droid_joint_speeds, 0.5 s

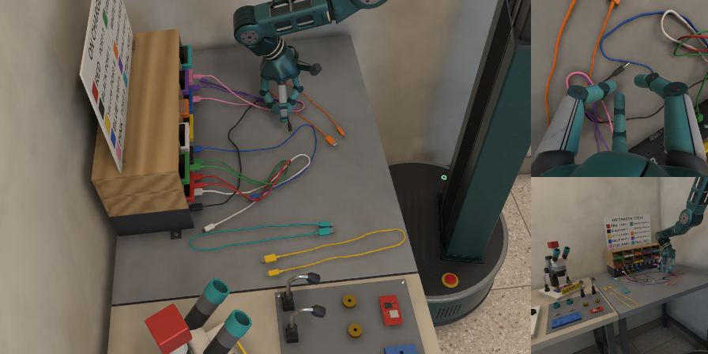R joints -10 20 58 -7 -112 -37, 407 86 49, -6 27 -96, 75 64 13, 25, tips 0 -15 153, 29 17 153, -12 7 152. Torso joints 804. Base. Camera 245 1081 1058, 13 -61 -78, -99 -14 -6

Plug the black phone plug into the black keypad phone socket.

[-0.14, -0.06, -0.01, -0.13, 0.09, 0.07, 0.83, 0.000, 0.000, 0.000, 0.000, 0.000, 0.000, 0.000, 0.000, 0.000, 0.000, 0.000, 0.000, 0.000]
